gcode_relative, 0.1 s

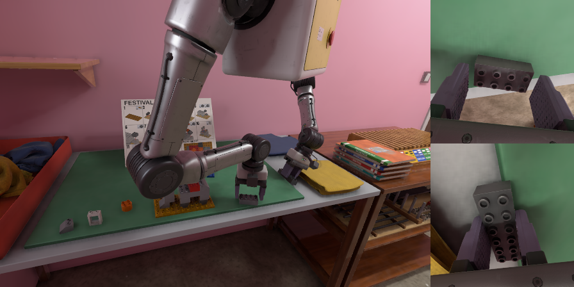R -19 -258 26, 26 34 -90, 56 71 43, 31. L 45 -3 48, 0 0 -100, -87 -49 0, 71. Base. Camera -194 586 486, 51 -77 -38, -83 -56 4

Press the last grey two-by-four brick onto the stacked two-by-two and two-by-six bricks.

T1 G91 G1 X0.0 Y0.0 Z0.0 A0.0 B0.0 C0.0 S0.0
T2 G91 G1 X-0.1 Y0.3 Z-0.8
